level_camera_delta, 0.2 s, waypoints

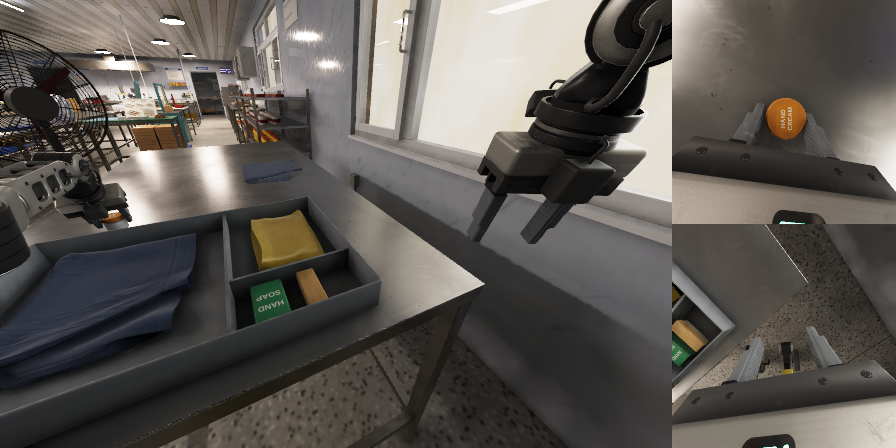R 221 156 249, 1 98 20, 100 0 -6, 60. L -612 300 539, -32 83 46, 82 0 57, 52. Base. Head 10 30. Camera 327, 0 50 87, 100 0 0

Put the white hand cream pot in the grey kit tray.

L500500500500500500496
